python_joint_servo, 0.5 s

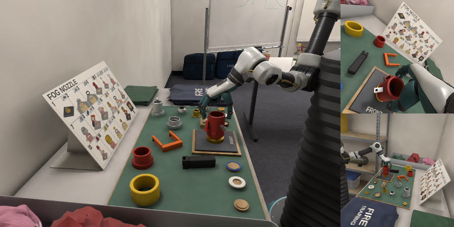R joints 15 0 95 -27 -85 46, 488 -309 130, -1 1 -100, 65 -76 -1, 72, tips 15 2 125, 24 90 125, 6 90 125, -10 41 62, -22 39 57. Torso joints 447. Base. Camera 1085 192 490, -55 -72 -42, -79 62 -2
arm.servo_j([0.262, 0.007, 1.652, -0.465, -1.481, 0.800])
arm.gripper.move(0.072)
arm.move_thumb(0.015, 0.002, 0.125)
arm.move_index(0.024, 0.090, 0.125)
arm.move_middle(0.006, 0.090, 0.125)
arm.move_ring(-0.010, 0.041, 0.062)
arm.move_little(-0.022, 0.039, 0.057)
torso.move(0.447)
base.move(0.000, 0.000, 0.000)

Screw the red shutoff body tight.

arm.servo_j([0.179, 0.358, 1.811, 0.475, -1.338, -0.139])
arm.gripper.move(0.071)
arm.move_thumb(0.015, 0.004, 0.125)
arm.move_ring(-0.010, 0.041, 0.064)
arm.move_little(-0.021, 0.039, 0.059)
